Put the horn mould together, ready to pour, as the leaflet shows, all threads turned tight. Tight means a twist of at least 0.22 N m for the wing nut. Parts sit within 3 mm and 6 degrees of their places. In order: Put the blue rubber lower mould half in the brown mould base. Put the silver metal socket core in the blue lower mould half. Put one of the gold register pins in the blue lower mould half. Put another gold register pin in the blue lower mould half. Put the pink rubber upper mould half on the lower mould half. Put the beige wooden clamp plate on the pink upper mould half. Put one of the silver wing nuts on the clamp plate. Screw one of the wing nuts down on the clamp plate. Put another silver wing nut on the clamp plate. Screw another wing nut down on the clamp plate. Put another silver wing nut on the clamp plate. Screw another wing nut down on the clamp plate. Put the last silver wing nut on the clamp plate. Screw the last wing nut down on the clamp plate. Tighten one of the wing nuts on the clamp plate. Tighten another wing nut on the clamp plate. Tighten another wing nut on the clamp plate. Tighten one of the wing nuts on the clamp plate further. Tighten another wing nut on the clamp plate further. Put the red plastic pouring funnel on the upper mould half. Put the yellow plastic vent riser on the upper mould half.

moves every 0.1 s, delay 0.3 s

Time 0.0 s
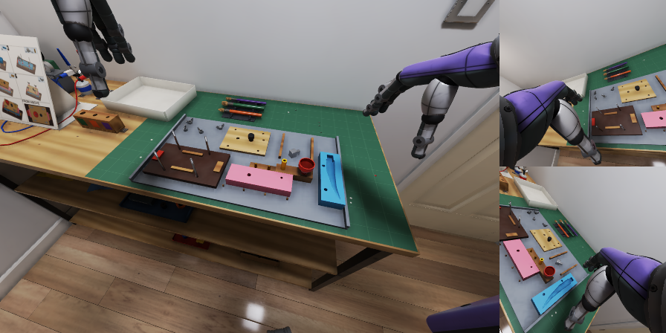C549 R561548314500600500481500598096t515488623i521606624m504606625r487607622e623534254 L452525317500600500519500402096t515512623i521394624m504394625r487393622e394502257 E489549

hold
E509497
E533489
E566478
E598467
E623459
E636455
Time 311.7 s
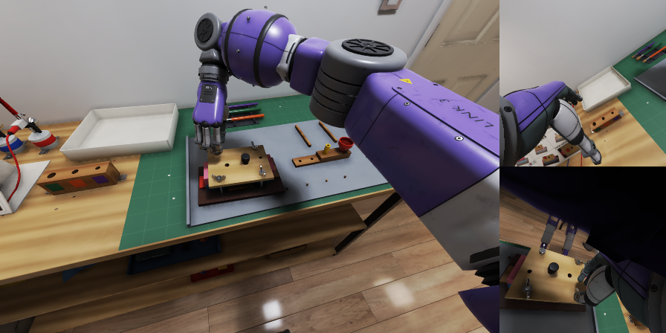C548 R481574336500600500481500402021t515529625i521565626m504565625r487565622e535527313 L391523300500600500524500403096t515512623i521394624m504394625r487393622e377518218 E486548

R500503500
hold
hold
Rt500504500i500497500m500498500r500497500
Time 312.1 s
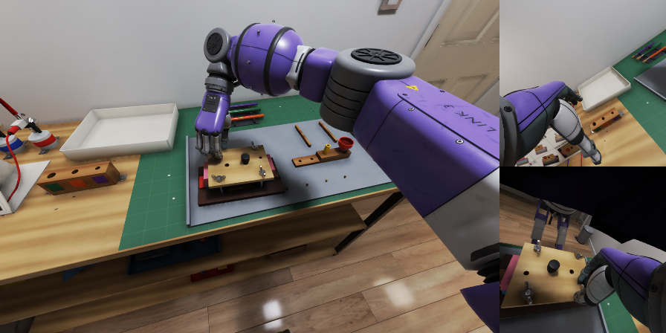C548 R481580336500600499466500406021t515529625i521565626m504565625r487565622e539530313 L391523300500600500524500403096t515512623i521394624m504394625r487393622e377518218 E486548

R500500500500501500500t500506500i500495500m500495500r500495500
R500500500500502500500t500506500i500494500
R500500500500502500500t500506500i500494500m500495500r500495500
R500500500500503500500t500506500i500494500m500498500r500495500
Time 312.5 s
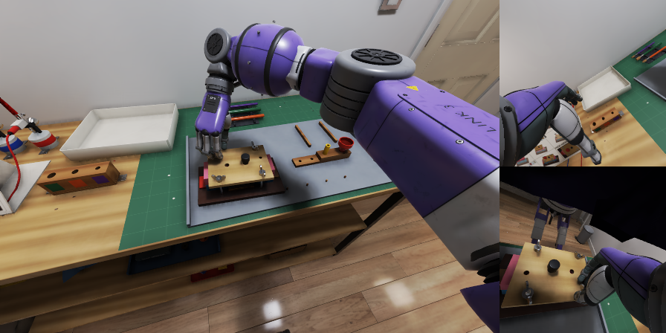C548 R481580336500600500466500406018t515531625i521563626m504564625r487564622e539530313 L391523300500600500524500403096t515512623i521394624m504394625r487393622e377518218 E486548

R500500500500503500500t500506500i500494500m500501500r500495500
R500500500500504500500t500506500i500499500m500501500r500495500
R500500500500506500500t501504498i500496498m500497499r500495500
R499501499500517500500t502513494i499491496m500494498
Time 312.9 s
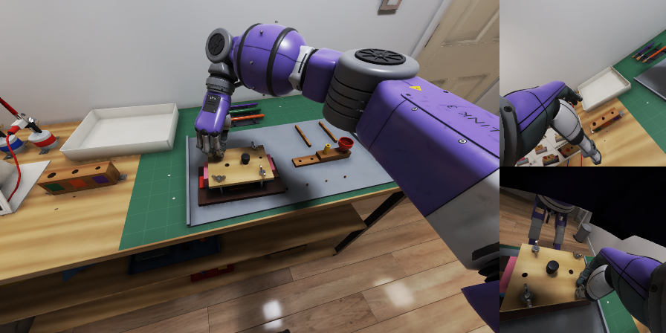C548 R481580336500600500462500407005t515538625i521557626m504560626r487557622e540530313 L391523300500600500524500403096t515512623i521394624m504394625r487393622e377518218 E486548

R498501498500528500500t503522489i499485494m501491497r501496498e533498500
R498500498500532500500t503525488i499486494r501494498
R497500498500532500500t504529486m500492497r502492497
R497500499500521501500t506533482m500491496r502490495
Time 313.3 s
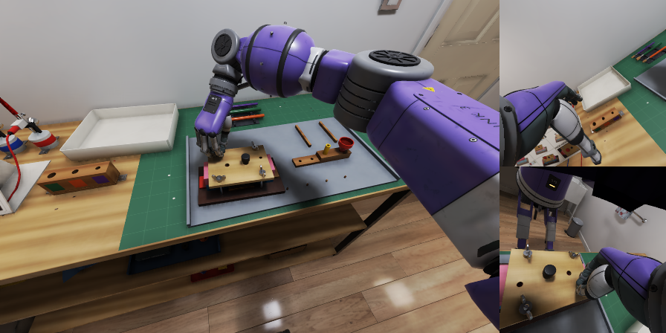C548 R480580336501600500450500413001t515541624i521554625m504560625r487554622e545531314 L391523300500600500524500403096t515512623i521394624m504394625r487393622e377518218 E486548

Ri499498499r502486494
Rt508534482i500503502
Rt509533483r501486494
R498500500500504500500
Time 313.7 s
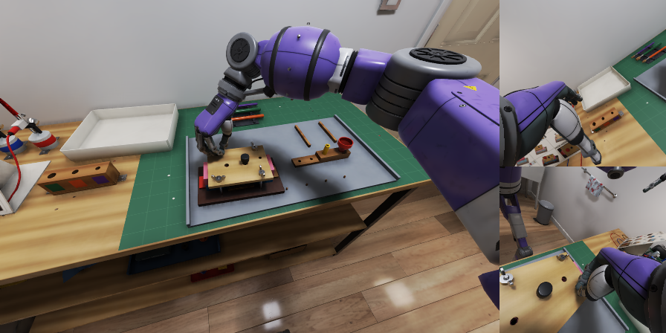C548 R480580335500600500420500440000t512539624i521543621m504559625r487559624e558530313 L391524300500600500524500403096t515512623i521394624m504394625r487393622e377518218 E486548

R496501500500517500500t509534482i500503501r502485493e513494498
R495501499500530499500e522489496
R494500500500537500500e525485494
R494500501500537500500t509532483i500504501m500489495r502486494e521485494
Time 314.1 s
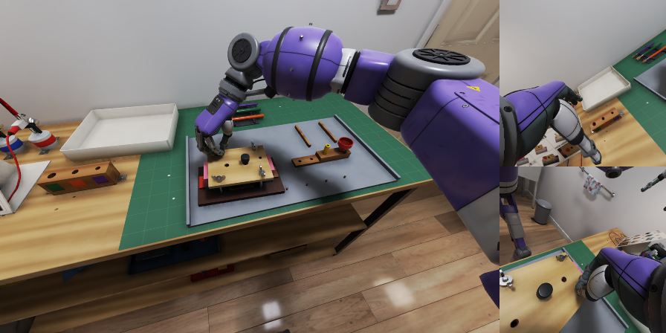C548 R480580334500600500418500443000t512539624i520544621m504559625r487560624e559530313 L391524300500600500524500403096t515512623i521394624m504394625r487393622e377518218 E486548

R495500501500524500500e512489496
Rt512534483i500506503r502484493
Rt514535483i499490496m500492497r501486494
Ri499489495
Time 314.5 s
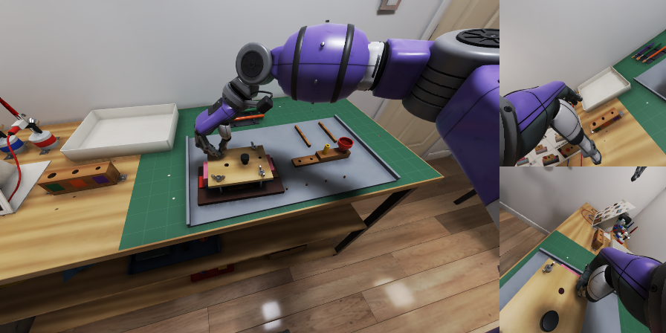C548 R478580334500600500401500488000t510538624i520546622m505560625r487562624e568524311 L391523300500600500524500403096t515512623i521394624m504394625r487393622e377518218 E486548

Rt511528489i500492496m500494498r501490496
Rt504510497i502502501m500498499r501496499
Rt501500500i501507503m500501500r501500500
Rt500499500i500509504m500502500r500501500
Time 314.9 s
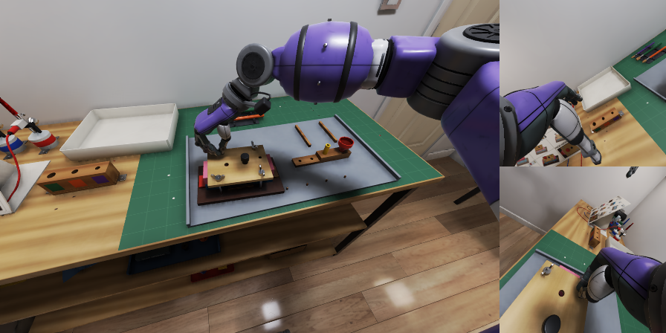C548 R478580333500600499400500491000t509536624i518543621m504559625r487562623e569523311 L391523300500600500524500403096t515512623i521394624m504394625r487393622e377518218 E486548

Rt500499499i500508502m500503500r500502500
R500501501t500499499i500505500m500503500r500503500
Rt501495499i501508500m500506500r500505499
Rt504493500i501511502m500506500
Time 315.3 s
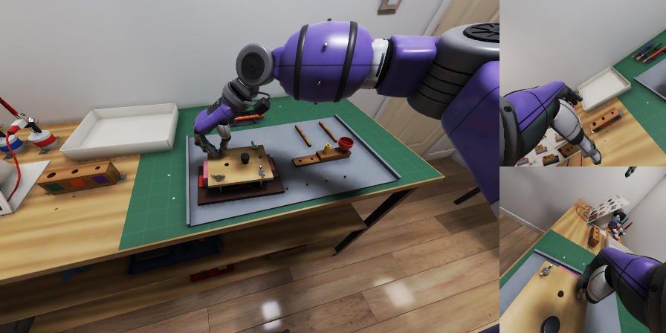C548 R478580334500600499400500492006t509533625i520549623m504560625r488563624e569523311 L391523300500600500524500403096t515512623i521394624m504394625r487393622e377518218 E486548

Rt504496500i501510502m500503500r500501499
Rt504499500i501507501m500499500r500498499
Rt502501500i500504501
hold
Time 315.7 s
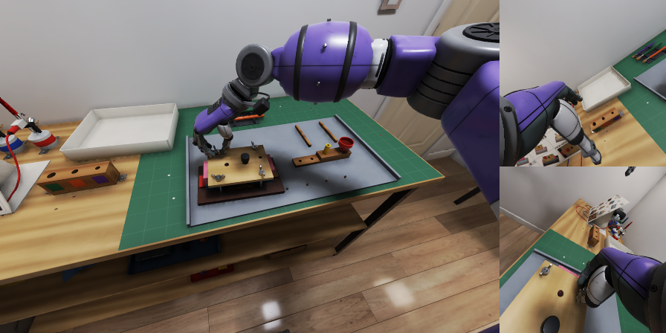C548 R478580334500600499400500492019t512528624i520559624m504566625r488568623e569523311 L391523300500600500524500403096t515512623i521394624m504394625r487393622e377518218 E486548

R500499500
R500495500
R500491500
R500488500
R501486500
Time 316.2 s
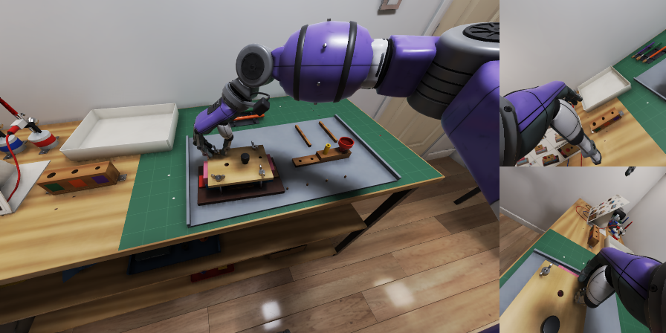C548 R478580334500600499400500492021t514529624i521565625m504565625r488566622e569523311 L391523300500600500524500403096t515512623i521394624m504394625r487393622e377518218 E486548

R504482501500499500500
R508481502500496500500
R519487504500491500500
R530495506500486500500e514505496
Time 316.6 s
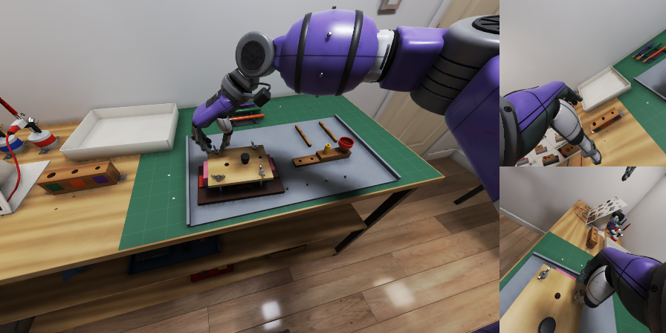C548 R478575334500600500400500492021t514529624i521565626m504565625r488566622e569521310 L391523300500600500524500403096t515512623i521394624m504394625r487393622e377518218 E486548

R535500507500484500500e515504495
R535500506500483500500
R534501506499483500500
R533503506499484499500
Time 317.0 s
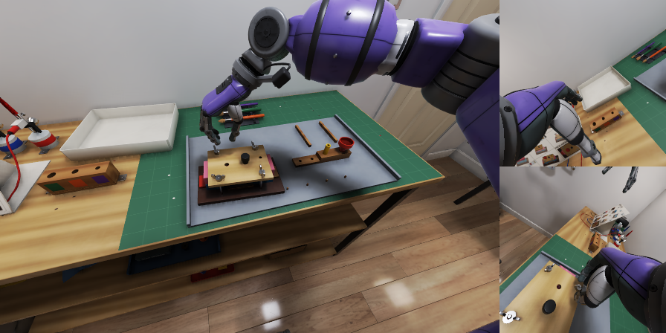C548 R486569336500600500402500480021t514529624i521565626m504565625r488566622e574521309 L391523300500600500524500403096t515512623i521394624m504394625r487393622e377518218 E486548

R525509505500489499500
R514515503500494500500
R505511501500497500500
R501504500
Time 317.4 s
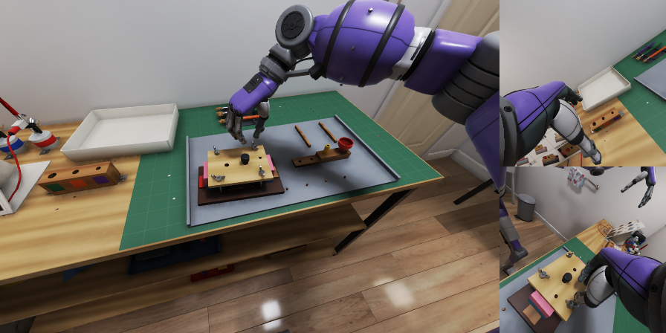C548 R499570338500600499409499458021t514529624i521565626m504565625r488566622e578525307 L391524300500600500524500403096t515512623i521394624m504394625r487393622e377518218 E486548

R500500500
hold
R500501500
R499506500500499500500
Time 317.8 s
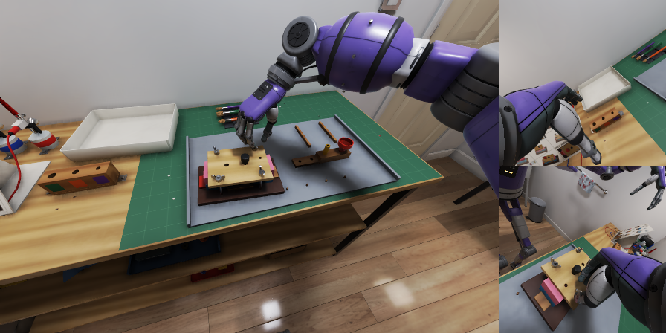C548 R505574339500600499413499450021t514529624i521565626m504565625r488566622e579527307 L391524300500600500524500403096t515512623i521394624m504394625r487393622e377518218 E486548

R499512500
R500513501
R500512501e500502500
R500508500
hold
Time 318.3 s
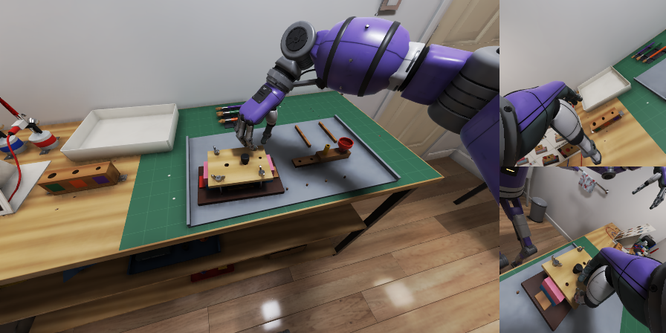C548 R505577339500600499414500450021t514529624i521565626m504565625r488566622e579529307 L391524300500600500524500403096t515512623i521394624m504394625r487393622e377518218 E486548

hold
hold
Rt501504500i500494500m500496500r500494500
R500500500500501500500
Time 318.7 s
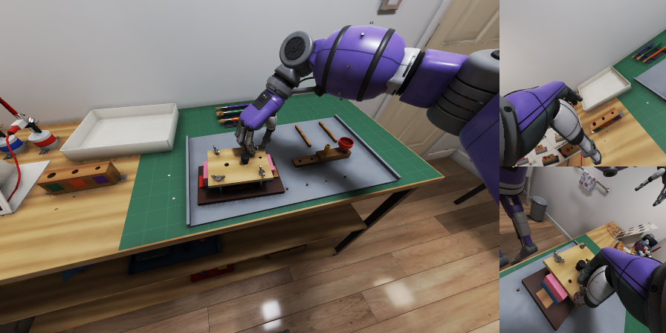C548 R505580339500600499414500450021t514529624i521565626m504565625r488566622e579529307 L391523300500600500524500403096t515512623i521394624m504394625r487393622e377518218 E486548

R500500500500502500500i500494500m500495500r500494500
R500500500500502500500t500503500i500494499m500495500r500494500
R499500500500502500500t500503500i500494500m499500500r500494500
R499500500500503500500t500503500i500495500r500494500
R500500500500504500500t500504500i500495500r500495499
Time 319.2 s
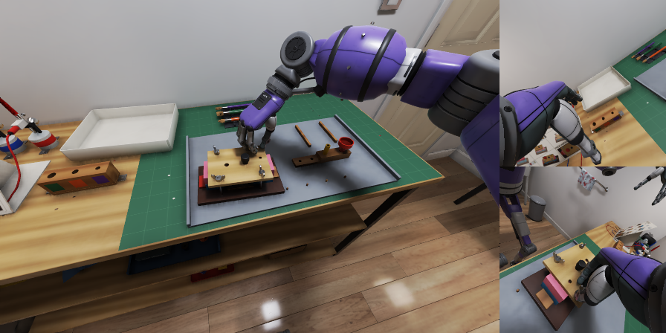C548 R505580339500600499413500451012t515532624i521558626m504561625r488559622e579529307 L391523300500600500524500403096t515512623i521394624m504394625r487393622e377518218 E486548

R500500500500507500500t500504500m500501500r500499499
R499501500500517500500t500504500i500499499
R499501500500527499500t500501500i500498499m500499500r500498499
R498500500500532500500t501512496i500492497m500496499e521490488
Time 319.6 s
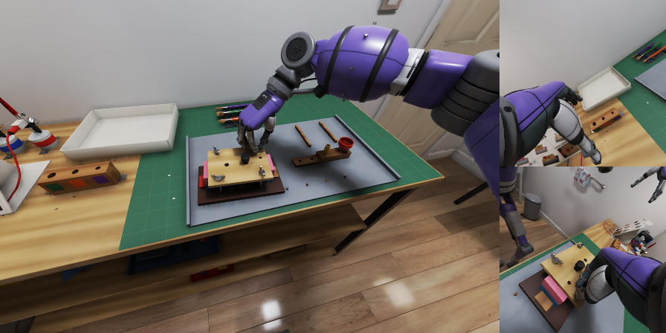C548 R504580339500600499411500455006t515536624i521553626m504561625r487555622e580529307 L391524300500600500524500403096t515512623i521394624m504394625r487393622e377518218 E486548

R497500500500531500500t503525489i499486494m501492497r501494497
R498501501500520500500t506535483i498483492m501491496r501490496
R499501500500508501500i499488494r502488495
Rt508535483m500492497
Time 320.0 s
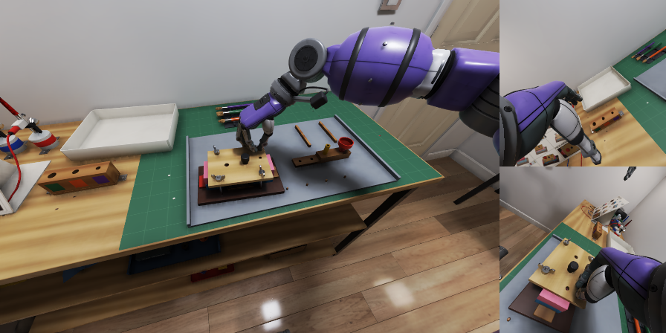C548 R503580339500600500400500493004t513535625i521547624m504559625r487561624e587527303 L391524300500600500524500403096t515512623i521394624m504394625r487393622e377518218 E486548

hold
Rt507527489i500492496m500494497r501491497
Rt503509497i501497498m500498499r500497499
Rt501500500i501500500m500501500r500501500
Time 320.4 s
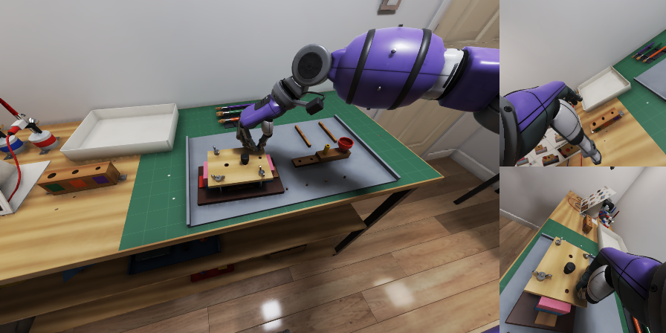C548 R503580339499600500400499505001t510536624i519544623m504558624r487562624e590525302 L391524300500600500524500403096t515512623i521394624m504394625r487393622e377518218 E486548

Rt501499500i501501500m500502500r500501500
Rt501499500i500502500m500503500r500502500
Rt501499500i500503500m500504501r500502500
Rt502496500i500509501m500506501r501505499
Rt504494500i501516502m500506501r501503498
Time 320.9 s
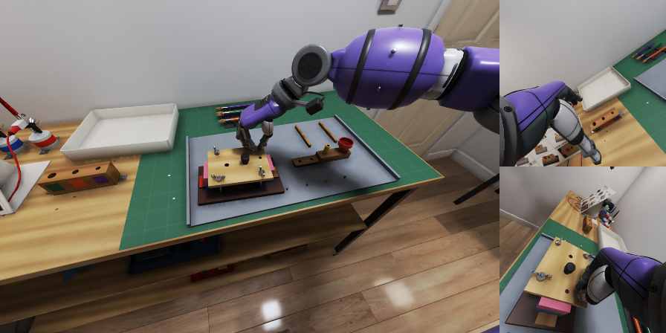C548 R503580339500600500400500506005t510533625i520546623m504560624r486564624e590525302 L391524300500600500524500403096t515512623i521394624m504394625r487393622e377518218 E486548

Rt504496500m500504500r501501498
Rt503499500i501510502m499500500r501498499
Rm500498500
hold
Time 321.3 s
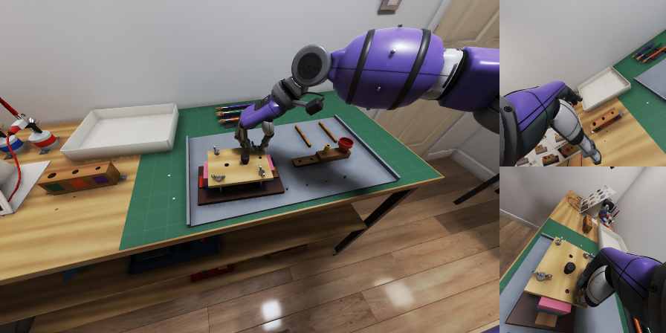C548 R503580339500600500400500506018t513528625i520557624m504566625r487568622e590525302 L391524300500600500524500403096t515512623i521394624m504394625r487393622e377518218 E486548

R500499500i500501500
R500495500
R500490500
R500488500
R500487500
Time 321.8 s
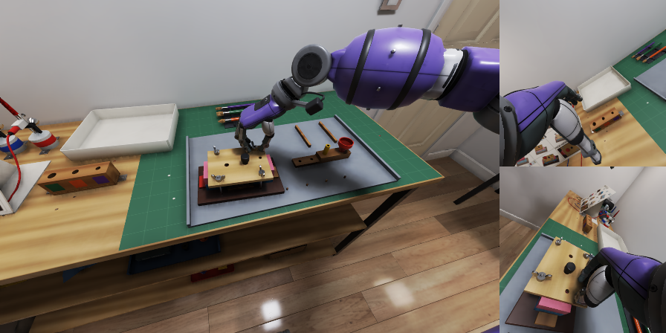C548 R503580339500600500400500506021t515528625i521564626m504565625r488566622e590525302 L391524300500600500524500403096t515512623i521394624m504394625r487393622e377518218 E486548

R501488500500498499500
R501489501500494499500
R501494501500489500500
R501499500500486500500
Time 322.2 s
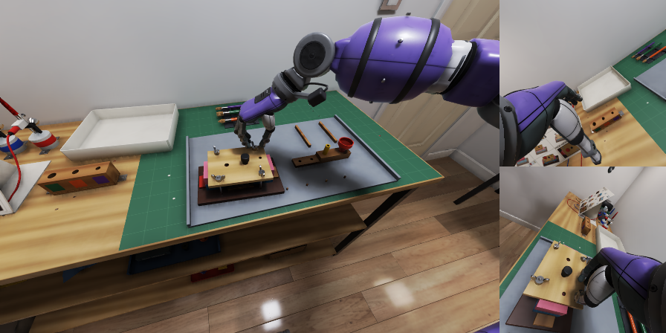C548 R503576339500600500400500506021t515528625i521564625m504565625r488566622e590524301 L391524300500600500524500403096t515512623i521394624m504394625r487393622e377518218 E486548

R502502500500485500500e492502505
R502501500500485500500
R502501500500484500500
R501502500500484500500
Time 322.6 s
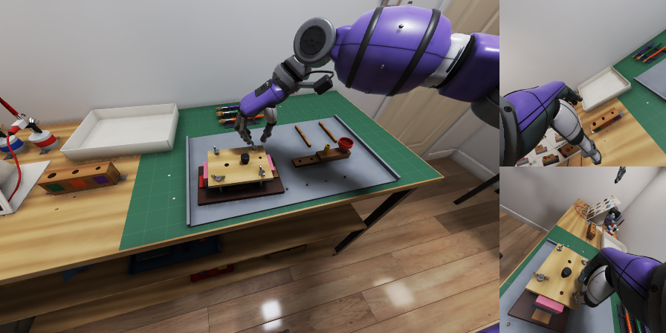C548 R503572339500600500400500494021t515528625i521564625m504565625r488566622e588524303 L391524300500600500524500403096t515512623i521394624m504394625r487393622e377518218 E486548

R501503501499486500500
R501504500500489500500
R501503500500494500500
hold
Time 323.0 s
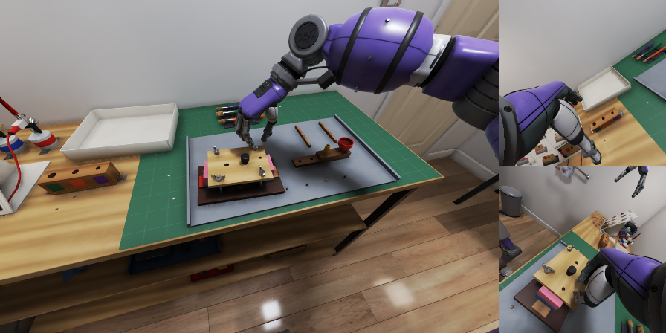C548 R504573339500600500405500468021t515528625i521564625m504565625r488566622e584525305 L391524300500600500524500403096t515512623i521394624m504394625r487393622e377518218 E486548

hold
R500506500500495500500
R500512501500491500500
R500515501500493500500
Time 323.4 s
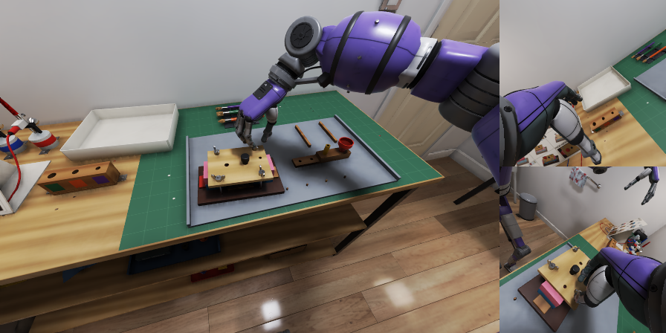C548 R505574339500600499409500458021t515528625i521564625m504565625r488566622e581527306 L391524300500600500524500403096t515512623i521394624m504394625r487393622e377518218 E486548

R501513501e498502501
R501509500
R500502500
hold
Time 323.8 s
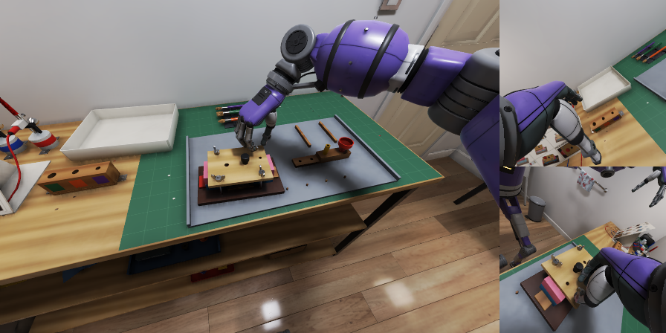C548 R505578339500600499413499450021t515528625i521564625m504565625r488566622e579529307 L391524300500600500524500403096t515512623i521394624m504394625r487393622e377518218 E486548

hold
Rt500506500i500495500m500495500r500494500
R500500499500501500500
R500500499500502500500i500494500m500495500r500494500
R500500500500502500500t500505500i500494500m500495500r500494500
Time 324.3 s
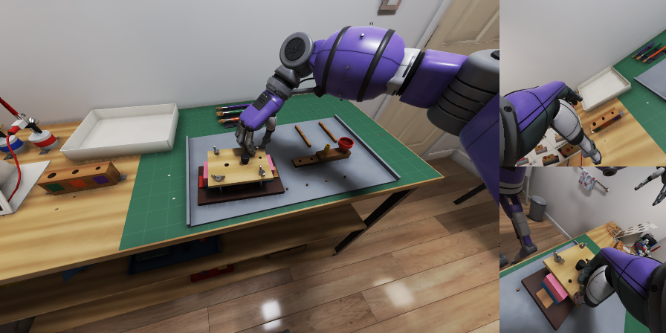C548 R505580339500600499413500450021t515528625i521564625m504565625r488566622e579529307 L391524300500600500524500403096t515512623i521394624m504394625r487393622e377518218 E486548

R500500500500503500500t500505500i500494500m499500500r500494500
R500500500500504500500t500505500i500494500m500501500r500494500
R500500501500504500500t500505500i500494500r500495500
R500500501500506500500t500505500r500499499
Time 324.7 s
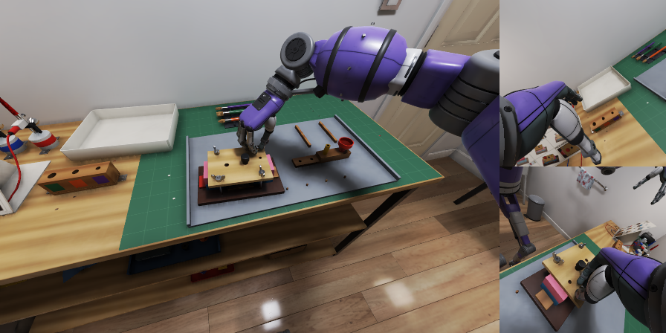C548 R505580339500600499412500452008t515535625i521557626m504560626r488557622e580529307 L391524300500600500524500403096t515512623i521394624m504394625r487393622e377518218 E486548

R499501500500517499500t501512495i500493496m500495498r500495498
R498501500500528499500t503524489i499487494m500492497r501493497
R497501500500533500500t505534482i499483491m500489496r501491496e520491489
R497501501500531501500t507535482i499488494m500491496r502489495
